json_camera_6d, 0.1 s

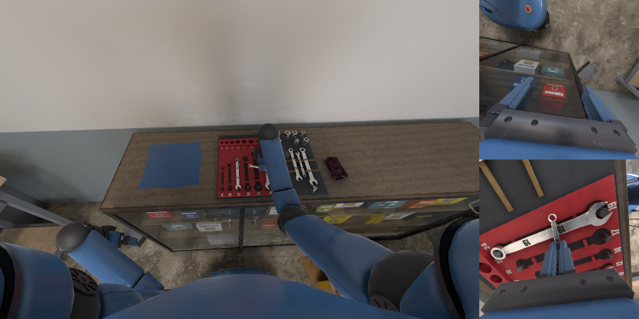R 106 36 837, 0 60 80, -16 79 -60, 7. L -460 324 682, -1 50 86, -100 3 -3, 94. Base. Camera 1743, 0 -60 -80
{"right": {"position": [0.106, 0.036, 0.837], "rotation": [0.988, 0.126, -0.094, -0.158, 0.788, -0.595], "gripper": 0.007}, "left": {"position": [-0.460, 0.324, 0.682], "rotation": [0.042, 0.864, -0.501, -0.999, 0.033, -0.027], "gripper": 0.094}, "base": [0.000, 0.000, 0.000]}

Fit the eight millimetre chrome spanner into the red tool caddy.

{"right": {"position": [0.064, 0.043, 0.831], "rotation": [0.971, -0.192, 0.145, 0.240, 0.775, -0.585], "gripper": 0.000}, "left": {"position": [-0.460, 0.324, 0.682], "rotation": [0.042, 0.864, -0.501, -0.999, 0.033, -0.027], "gripper": 0.094}, "base": [0.000, 0.000, 0.000]}
